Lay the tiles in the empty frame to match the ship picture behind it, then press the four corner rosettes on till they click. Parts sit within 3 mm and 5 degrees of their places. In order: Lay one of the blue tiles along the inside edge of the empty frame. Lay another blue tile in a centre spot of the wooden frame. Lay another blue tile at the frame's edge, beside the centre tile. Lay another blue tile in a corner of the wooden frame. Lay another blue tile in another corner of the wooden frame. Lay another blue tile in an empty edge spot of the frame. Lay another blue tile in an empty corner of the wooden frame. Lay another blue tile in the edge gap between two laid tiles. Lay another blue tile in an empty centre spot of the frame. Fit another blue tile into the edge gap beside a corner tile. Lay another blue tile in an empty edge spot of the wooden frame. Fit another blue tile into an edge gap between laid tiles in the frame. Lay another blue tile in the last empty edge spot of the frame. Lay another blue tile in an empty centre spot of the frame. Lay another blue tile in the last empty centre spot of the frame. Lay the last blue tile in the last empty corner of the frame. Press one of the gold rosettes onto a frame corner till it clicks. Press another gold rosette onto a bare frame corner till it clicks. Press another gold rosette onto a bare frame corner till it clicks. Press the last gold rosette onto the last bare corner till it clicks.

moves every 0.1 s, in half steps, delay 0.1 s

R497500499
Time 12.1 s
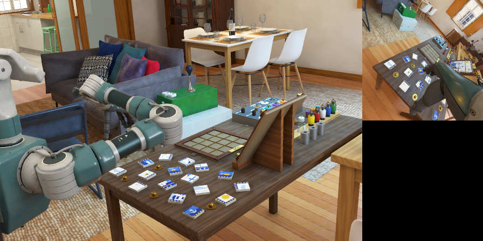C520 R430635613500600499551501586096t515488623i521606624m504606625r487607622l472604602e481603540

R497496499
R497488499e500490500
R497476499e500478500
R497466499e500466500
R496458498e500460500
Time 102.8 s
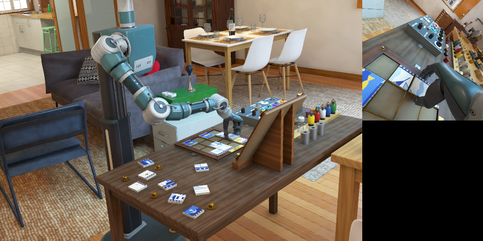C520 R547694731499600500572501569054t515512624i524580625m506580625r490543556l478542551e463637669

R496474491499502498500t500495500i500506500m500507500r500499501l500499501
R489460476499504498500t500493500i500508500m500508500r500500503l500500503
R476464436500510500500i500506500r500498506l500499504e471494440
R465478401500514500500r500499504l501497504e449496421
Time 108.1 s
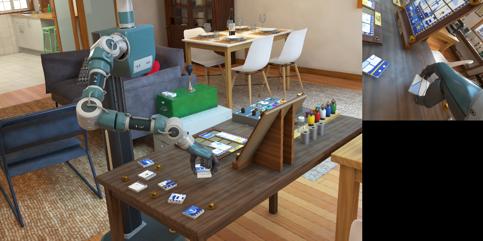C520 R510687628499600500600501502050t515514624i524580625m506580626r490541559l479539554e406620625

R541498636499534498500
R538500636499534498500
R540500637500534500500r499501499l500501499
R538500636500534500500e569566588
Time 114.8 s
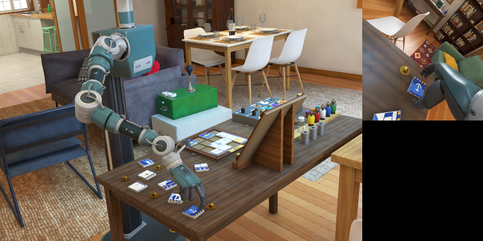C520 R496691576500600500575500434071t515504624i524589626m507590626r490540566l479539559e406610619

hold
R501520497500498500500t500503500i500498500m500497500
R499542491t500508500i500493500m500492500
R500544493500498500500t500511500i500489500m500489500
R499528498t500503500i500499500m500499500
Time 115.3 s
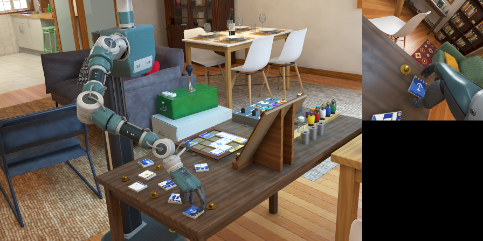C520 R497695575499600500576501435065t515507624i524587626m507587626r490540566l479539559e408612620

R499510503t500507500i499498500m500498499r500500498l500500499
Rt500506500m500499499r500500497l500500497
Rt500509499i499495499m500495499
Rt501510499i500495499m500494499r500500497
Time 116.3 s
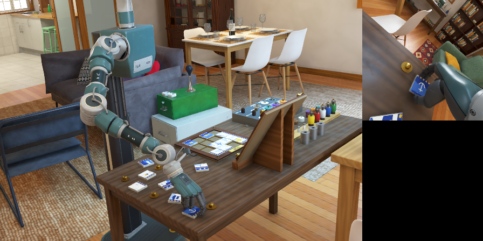C520 R497699574500600500576501435050t515514624i524580625m506580625r490540559l479540554e410614621

R501468504
R502446521500490500500
R503432551500474500500t500515498m500492499r500501499l500501499
R503442583500456500500
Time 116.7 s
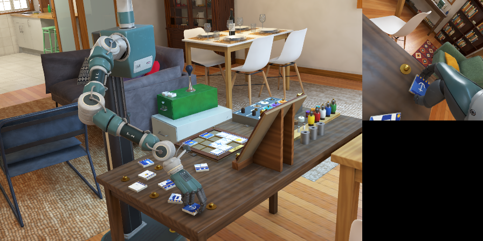C520 R497694575500600500578501437050t515515624i524580625m506580625r490541558l479540552e408611620

R505468608500442500500
R507490621500434500500t501515498r500501499
R506500624501432502500
R506500624501432502500e499488496
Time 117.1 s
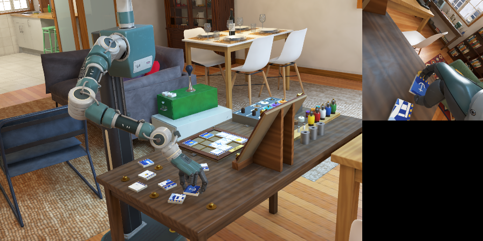C520 R498686594499600500595500468050t515515624i524580625m507580625r490542557l478541551e400606618

R506500624500432500500
R509500624502432499500
R507500625502432499500
R507500625500432500500
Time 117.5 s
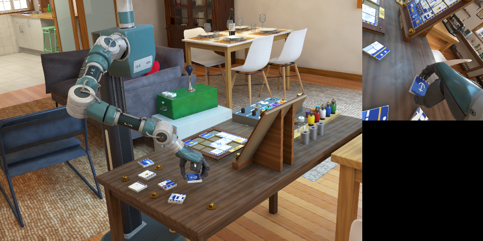C520 R499687621499600500598501520050t515515624i524580625m507580625r490542556l478541551e402605618

R506498624500432500500
R509498624501432502500
R508500623501434502500
R508500623500434500500e559522509
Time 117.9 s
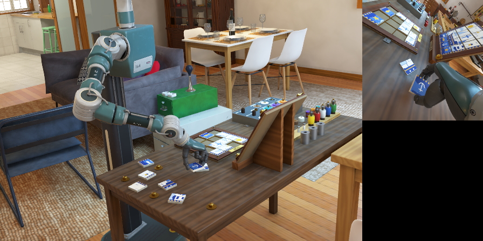C520 R500686642499600500582501558050t515515624i524580625m507580625r490542556l478541551e407608618

R505500622500434500500
R505498622500432500500
R506500624501432502500
R508500623501434502500
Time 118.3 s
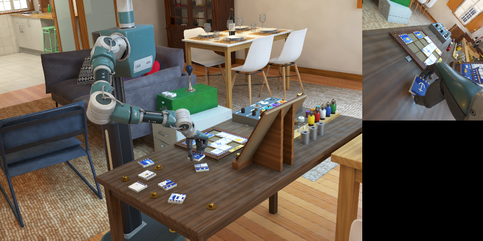C520 R502687666500600499547501588050t515515624i524580625m507580625r490542556l478541551e419613621

R508500623500434500500
R505500622500434500500e597520543
R505498622500434500500e602516552
R507498621501434502500e605514562
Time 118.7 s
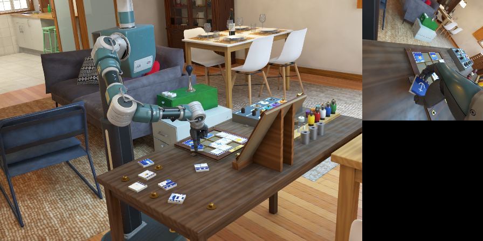C520 R503687690500600500502500600050t515515624i524580625m507580625r490542556l478541551e437619628

R506500624501434502500e605516574
R506500619500436500500
R505500615500438500500
R505504600500446500500
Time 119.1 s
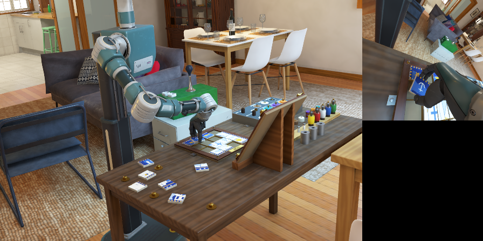C520 R504687714499600500457500590050t515515624i524580625m507580625r490542556l478541551e458622642

R503514583500456500500t502515498i499493499m500492498
R501524555500470500500
R500530529
R500526507
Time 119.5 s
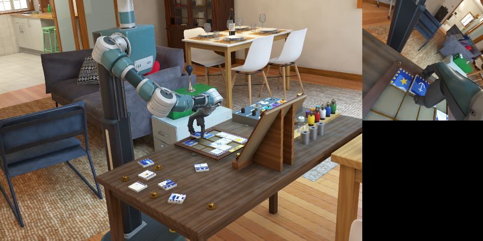C520 R505689731499600500431500572050t516515624i524580625m507580625r490542556l478541551e471623659

hold
hold
hold
hold
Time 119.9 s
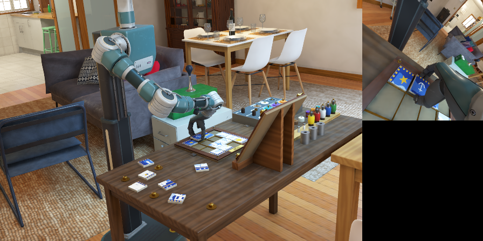C520 R505693731499600500430500571050t516514624i523580625m507580625r490542556l478541551e471625661

hold
hold
R497500499
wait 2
R499500503500498500500
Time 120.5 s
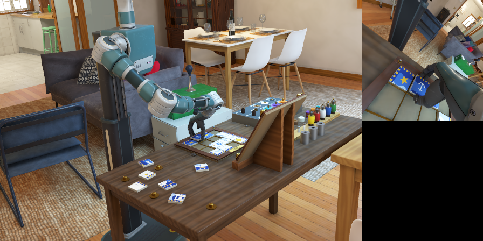C520 R505693731499600500430500572050t516514624i523580625m507580625r490542556l478541551e471625660

hold
hold
R501502502t500508499i500497500m500496499
R501506502500498500500t501500500i500499500m500499500
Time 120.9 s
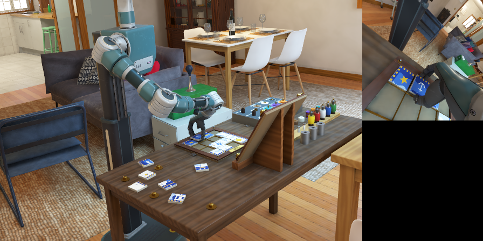C520 R505693731499600500430499571050t516514624i523580625m507580625r490542556l478541551e471625661

Rt500499500i500501500m500501500
R498504501t500499500i500502500m500502500
R498498501t500499500i500503500m500503500
R497492499t500498500i500503500m500503500
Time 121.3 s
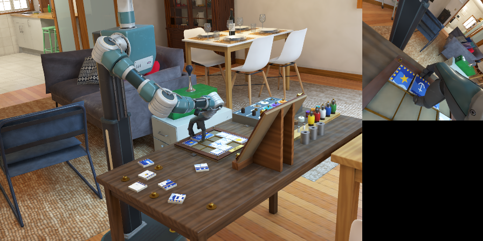C520 R505694731499600500429499570054t516512624i524582625m507581625r490542556l478541551e471625661

R493474493t499492500i500508500m500508500r500500503l500499501
R485460478i500506500r500499504l501498505e495478465
R463464448500498500500r500497504l500499504
R440478415m499501500r500498505l500499503
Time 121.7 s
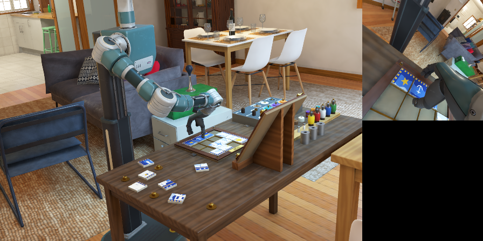C520 R504688728499600500429500570068t515506624i524589625m507589625r490542559l479540554e471623658

R423492393500498500500r500499505l500500502
R420496388500498500500
R418500389r500500502l501500502e409474412
R421502389498498501500r500500502e409468419
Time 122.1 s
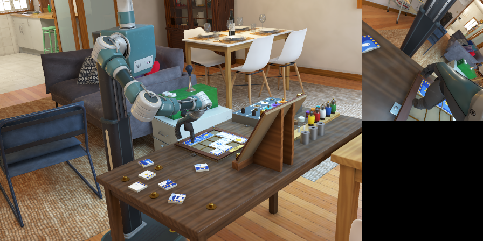C520 R489686707500600500428500569070t515504624i524589625m506589625r490540565l478540557e457620640

R423500390498498501500l500500502e406466428
R423500390e400466437
R422498388500496500500e398460446
R421500389l500500501e398458456
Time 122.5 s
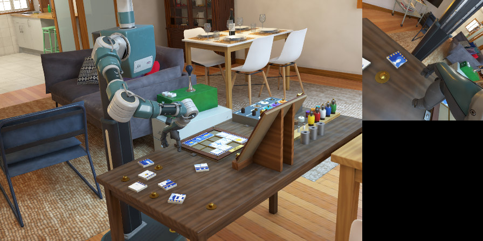C520 R473686685500600500427500568070t515504624i524589625m506589625r490540566l478540559e437613625

R422500391e399456464
R423500393499498503500e403454471
R426504398
R436508408498498501500
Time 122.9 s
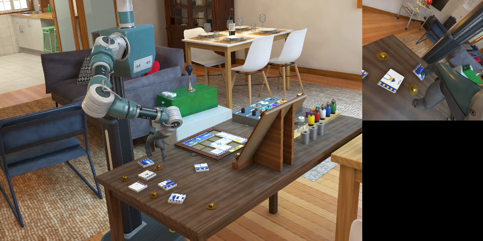C520 R457686662500600501426499567070t515504624i524589625m506589625r490540566l478540559e416605617

R453518433
R469522458
R486518483
hold
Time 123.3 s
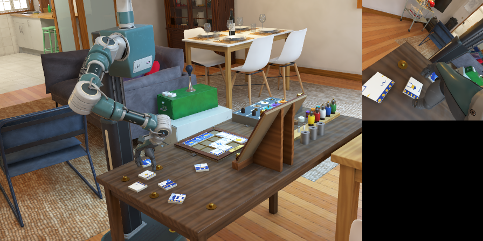C520 R449690650500600501425499567070t515504624i524589625m506589625r490540566l478540559e405600615

R499500503
hold
hold
R499522503t500506500i500495500m500494500
R498544501500502500500t500511500i500489500m500489500
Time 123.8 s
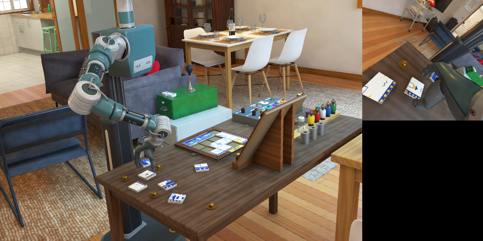C520 R448690649499600501425499567070t515504624i524589625m506589625r490540566l478540559e405600615

R499546503t500505500i500498500m500498500r500500499
R499528503i500499500m500499500r499500500
R499512503t500503500i500497500m500497500
Ri500496500m500496500
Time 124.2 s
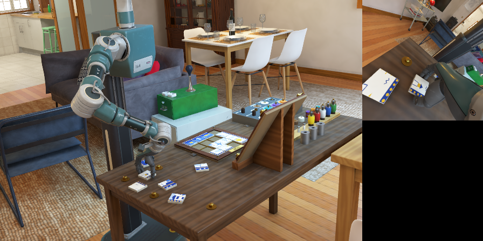C520 R448698649499600501426499567057t515511624i524584626m506584625r490540566l478540559e407604617

Rt500510499i500494499m500494499r500501498l501500498
Rt501515498i499493499m500492498r501500497
Rm500493499l501500497
Rt501515498i499492499m500492499r500500497
